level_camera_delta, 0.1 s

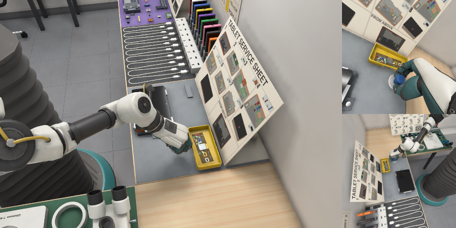R 1 718 467, -1 100 1, 99 1 -10, 15, tips 15 36 123, 25 68 126, 6 65 126, -10 43 56, -22 42 51. Base. Camera 1541, -1 77 64, 100 2 0

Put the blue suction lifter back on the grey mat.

R506526489500500500485t501506498i499495499m500498499r500500500l500500500
